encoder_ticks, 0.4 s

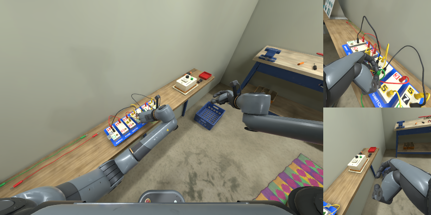R joints 54 106 -82 133 20 -32 153, 557 -278 217, 42 59 -70, 71 -69 -15, 8, tips 17 29 107, 25 63 109, 6 44 75, -13 40 67. L joints 23 1 -42 81 -32 -109 167, 578 109 65, 70 14 -70, 35 -92 17, 0, tips 16 -36 108, 25 -57 110, 6 -45 63, -14 -43 56. Torso joints 720. Base. Head 0 48. Camera 129 0 623, 67 0 -74, 0 -100 0
2667,3248,1115,3567,2272,1679,3792,8,17,29,107,25,63,109,6,44,75,-13,40,67,2315,2059,1572,2965,1688,806,3945,0,16,-36,108,25,-57,110,6,-45,63,-14,-43,56,720,0,0,2048,2047,2593

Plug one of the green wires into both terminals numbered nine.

2667,3248,1115,3566,2272,1679,3792,8,17,30,107,25,64,109,6,44,75,-13,40,67,2315,2058,1572,2960,1689,810,3947,0,19,-49,101,24,-44,102,6,-45,63,-14,-43,56,720,0,0,2048,2047,2593
